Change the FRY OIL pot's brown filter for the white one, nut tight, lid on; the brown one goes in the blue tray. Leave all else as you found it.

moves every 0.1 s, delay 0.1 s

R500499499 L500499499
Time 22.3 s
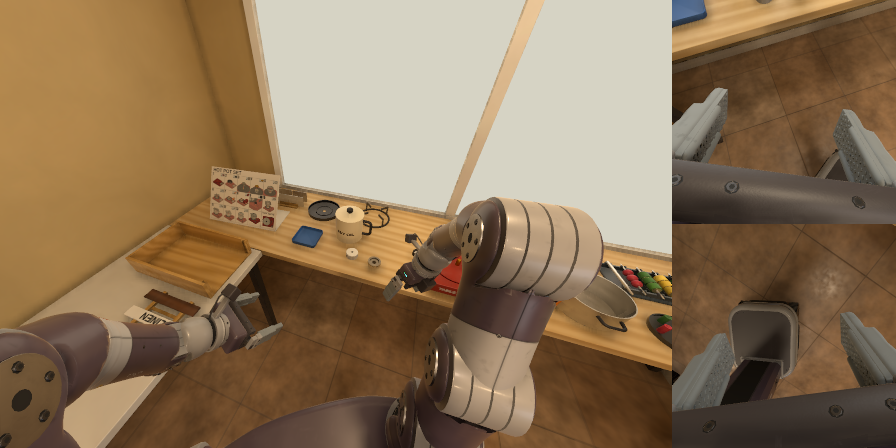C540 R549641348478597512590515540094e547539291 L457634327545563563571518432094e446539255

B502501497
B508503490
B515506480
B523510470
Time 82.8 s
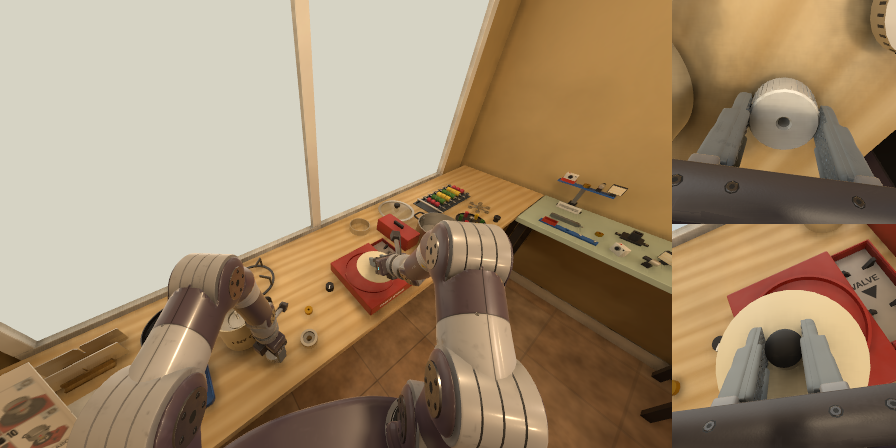C540 R536650387474564572594500534031e546557305 L451696327500600500585500447056e451573304

L494448503500497500500
L489446506500496500500
L484448509500494500500
L477452513499491500500
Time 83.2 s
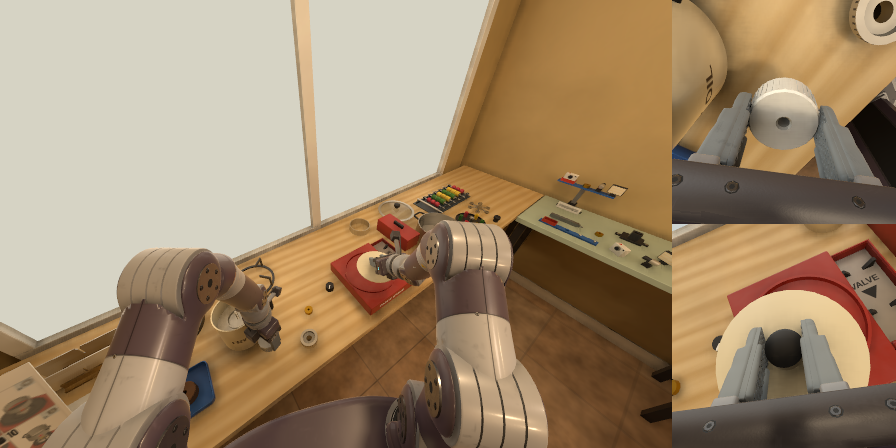C540 R536650387474564572594500534031e546557305 L448676329500600501587500450056e449558293

L470458518499488500500
L462470523499486500500
L457484526500485500500
L458500525500487500500
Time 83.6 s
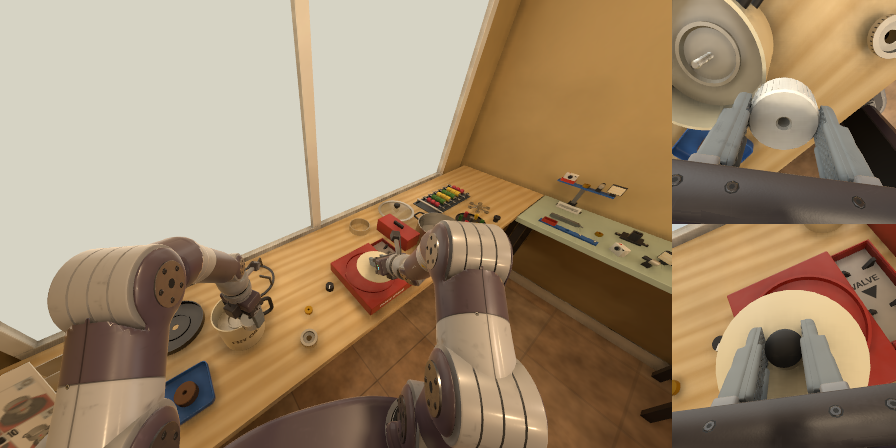C540 R536650387474564572594500534031e546557305 L436658336500600500594500465056e443552288

L463513522500489501500
L473519516500492501500
L483518509501496501500
L492510504
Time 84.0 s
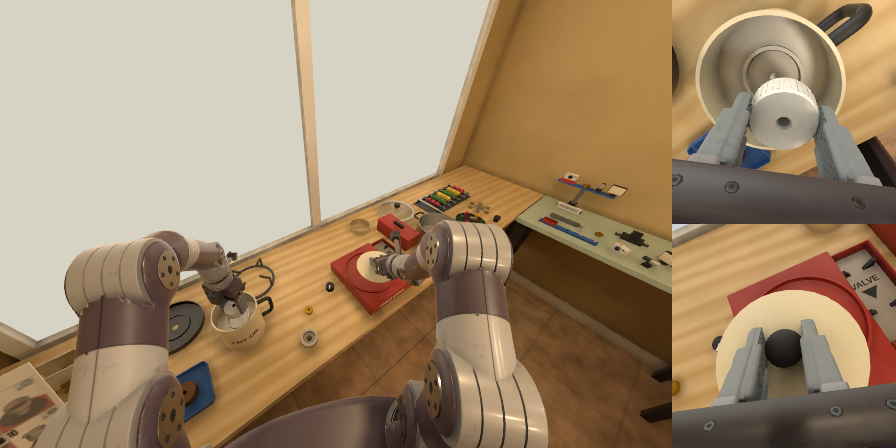C540 R537650387474564572594500534031e546557305 L421662345501600499598499481056e435559296

L498503500
hold
hold
L500503500
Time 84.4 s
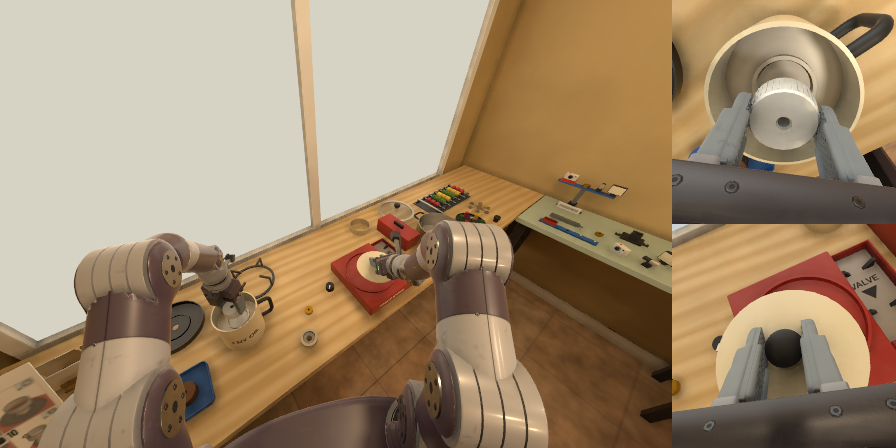C540 R537650387474564572594500534031e546557305 L419665346500600500598500482056e434561297

L500507500
L500511500
L500513499
L500516499
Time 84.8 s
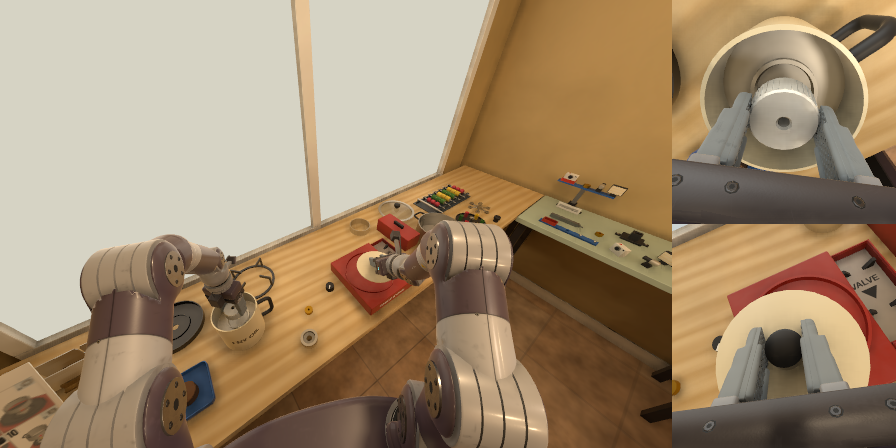C540 R537650387474564572594500534031e546557305 L419667347500600500598500482056e434562299

L500518499
L500516498
L500511499
L500505499
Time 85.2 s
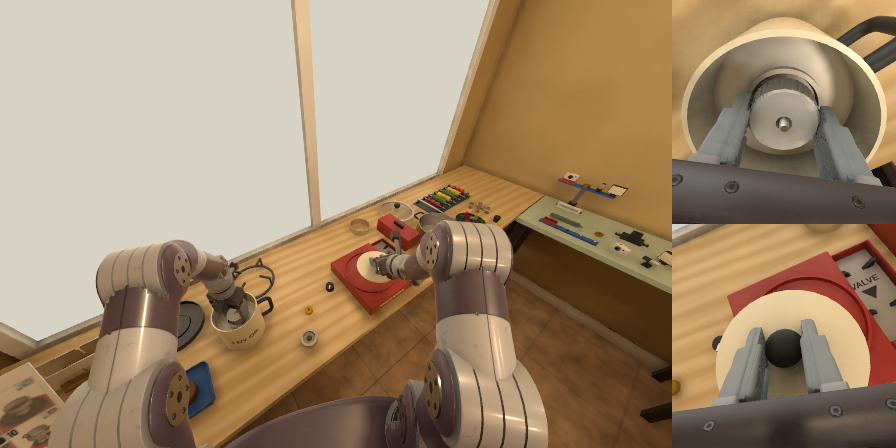C540 R537650387474564572594500534031e546557305 L419676346500600500598500482056e433567302

L500501499
hold
hold
L500501498500499500516
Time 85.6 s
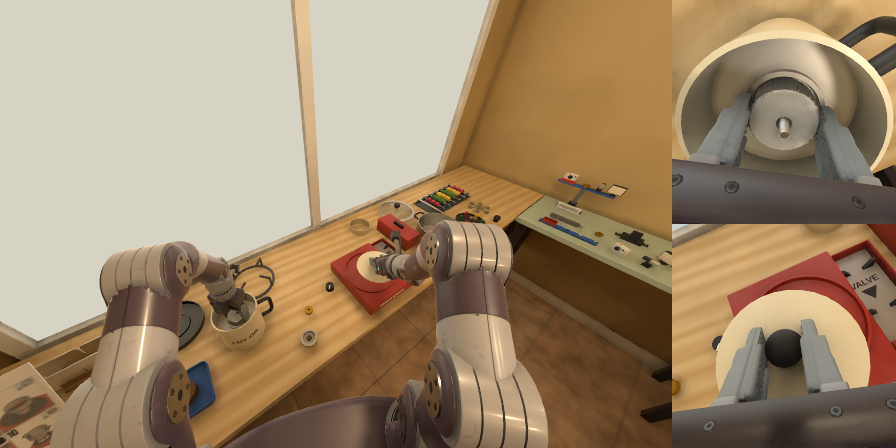C540 R537650387474564572594500534031e546557305 L418677347500600500598500482056e432567303

hold
L500500499500500500500
hold
L500491499
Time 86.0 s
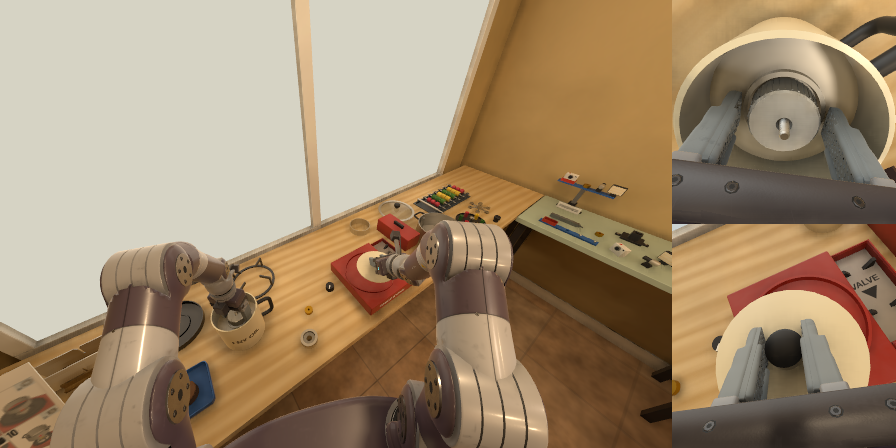C540 R537650387474564572594500534031e546557305 L419677346500600500598500482072e432568302

L500476499
L505464504500501500500
L512458512500504500500
L523468522500507500500
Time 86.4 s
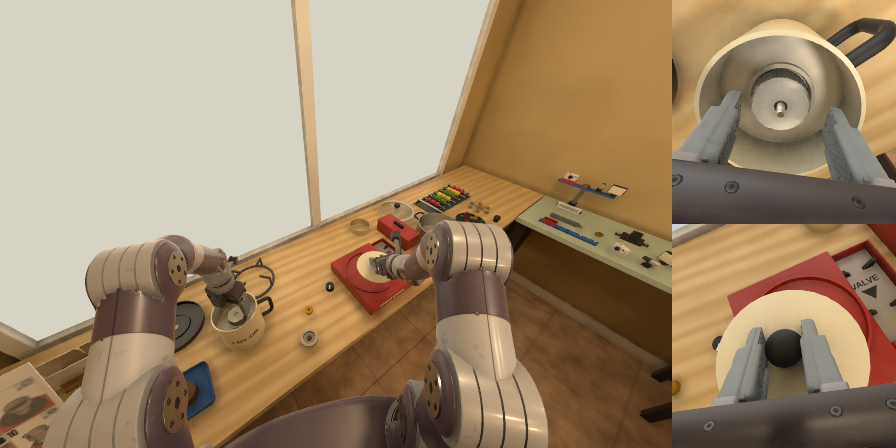C540 R537650387474564572594500534031e546557305 L420666348500600500598500481072e434563299

L534488532500510500500
L542507534499511500500
L546518529500511499500
L548524521501511499500
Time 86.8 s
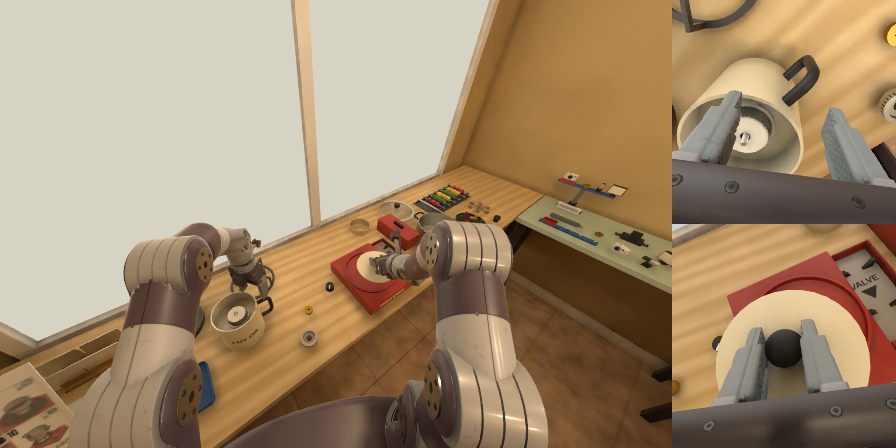C540 R536650387474564572594500534031e546557305 L435663361500600499594500467072e441564304

L549527514501511500500
L549530508501511500500
L549532502501511499500
L546533497500511499500
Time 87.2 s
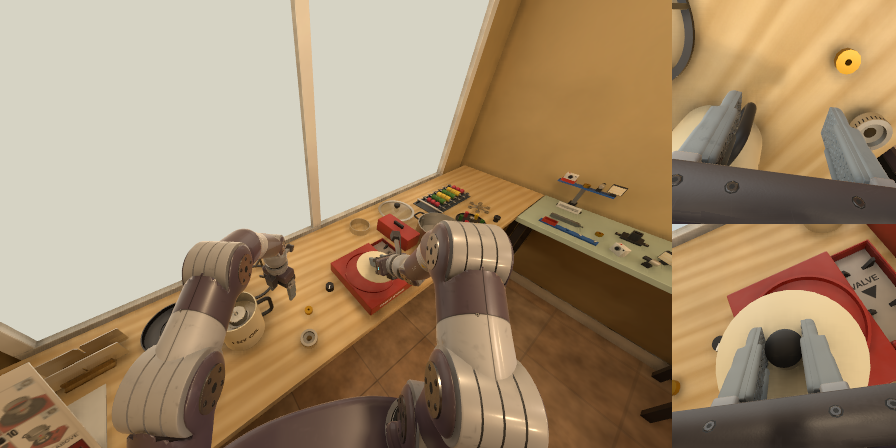C540 R536650387474564572594500534031e546557304 L456675367499600500588500452072e452574312

L542534494500510499500
L533532493501507499500
L521526494501505499500
L511517496
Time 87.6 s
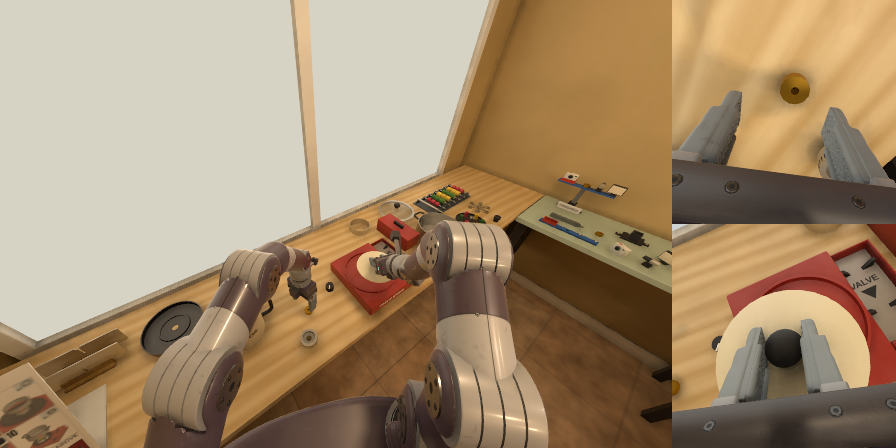C540 R536650387474564572594500534031e546557304 L472689366499600499581500441072e462584315

L504508498
hold
hold
L499499498
L499505498500498500497
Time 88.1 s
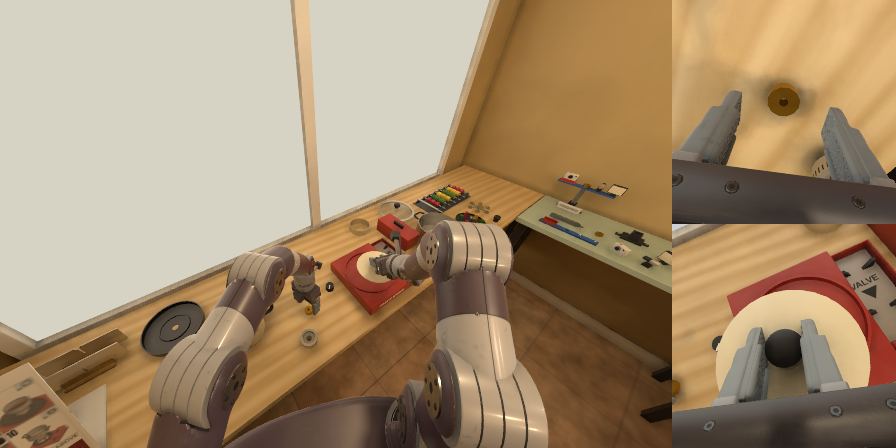C540 R536650387474564572594500534031e546557304 L474692365500600500580500440072e464587316

L498514498500493500500
L498520498500492500497
L499518499
L500512499501499500497
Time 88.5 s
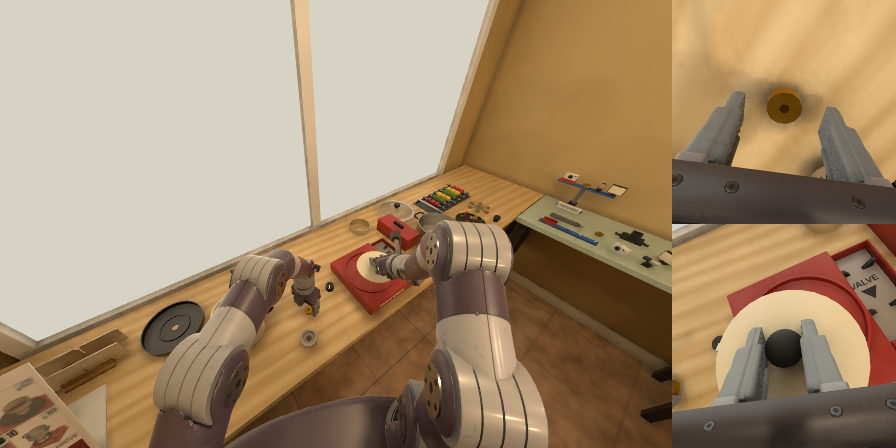C540 R536650387474564572594500534031e546557305 L474698365500600499584500446066e464591318

L500505498
L499500499501500500497
hold
L499499499500500500497
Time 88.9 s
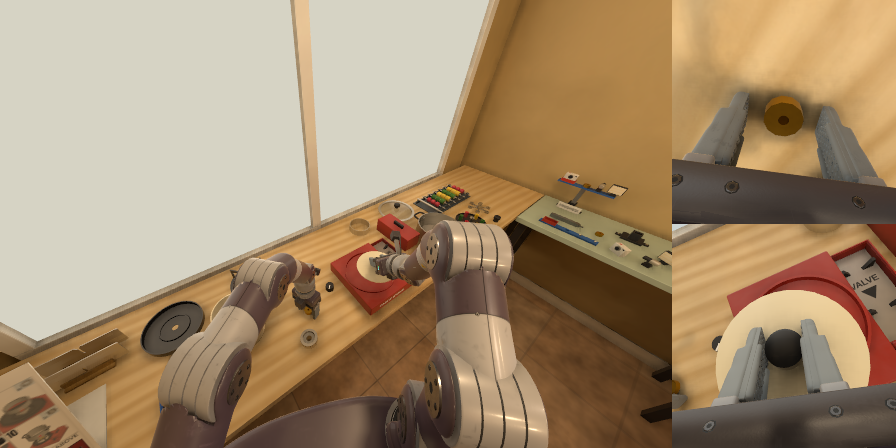C540 R536650387474564572594500534031e546557304 L474701365500600500585500447060e464593318

hold
L500499499500500500497
hold
L499499499500500500460
